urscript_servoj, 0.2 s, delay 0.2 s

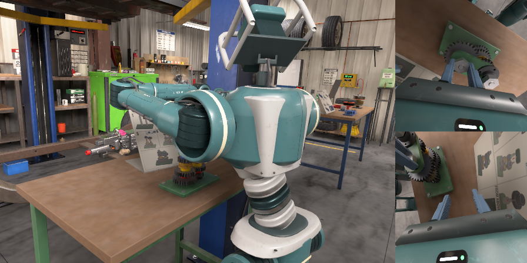R joints 97 54 -95 100 -58 68 -55, 460 -147 1018, -5 57 -82, 100 9 1, 51. L joints 100 11 -88 108 -80 91 -59, 335 -32 1016, 0 0 -100, -41 91 0, 30. Torso joints 391. Base. Camera -451 655 1305, 74 -64 -22, -65 -76 4
servoj([1.6875, 0.9421, -1.6539, 1.7500, -1.0183, 1.1815, -0.9608]) # right
rq_move(136) # right
servoj([1.7389, 0.1884, -1.5394, 1.8857, -1.3936, 1.5817, -1.0228]) # left
rq_move(187) # left
set_torso([0.391])
set_base([0.000, 0.000, 0.0000])

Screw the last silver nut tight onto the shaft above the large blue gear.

servoj([1.6879, 0.9424, -1.6539, 1.7516, -1.0188, 1.1812, -0.9596]) # right
servoj([1.7043, 0.1872, -1.5068, 1.8919, -1.4196, 1.6152, -1.8700]) # left
rq_move(205) # left
